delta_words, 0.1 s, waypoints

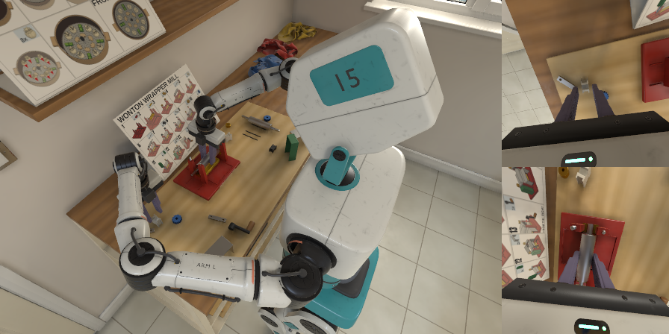R -168 828 736, -8 100 5, 85 10 -52, 31. L -331 838 492, 0 100 0, 58 0 81, 35. Base. Camera 1773, 0 77 64, 100 0 0

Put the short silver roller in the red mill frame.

R right 1 down 5 near 1 tipaway 0 close 9 L right 0 tipaway 0 B500500500
